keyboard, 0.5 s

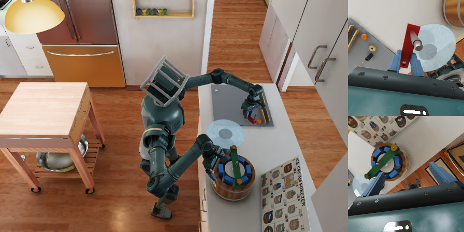R 218 1135 709, 42 91 -7, -47 15 -87, 110. L 459 1224 1146, -1 100 0, -87 0 -50, 23. Base. Camera 1507, 0 73 68, 100 0 0

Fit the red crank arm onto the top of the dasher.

L> s9 x6
